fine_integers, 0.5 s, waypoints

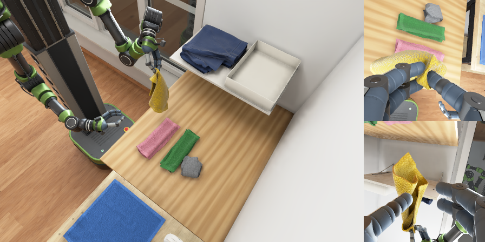R 432 -30 165, 29 95 -12, -94 25 -23, 29, tips 0 -23 145, 12 22 147, -12 23 146. L 502 188 407, 50 -25 -83, 12 -93 35, 0, tips 0 9 146, 12 -7 147, -12 -7 147. Base. Camera 1077 -370 1241, -30 43 -85, 77 64 5
43159,-2982,16505,-12012,12724,7754,2894,0,-2343,14527,1152,2246,14677,-1151,2276,14631,50225,18787,40745,27214,2965,6997,0,0,912,14588,1152,-737,14687,-1151,-700,14701,0,0,0

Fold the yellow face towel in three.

43150,-2989,16481,-12012,12725,7754,2908,0,-2351,14523,1151,2258,14671,-1152,2288,14625,50201,18775,40736,27209,2961,7001,0,0,-726,13861,1151,480,14163,-1152,603,14114,-11,8,1
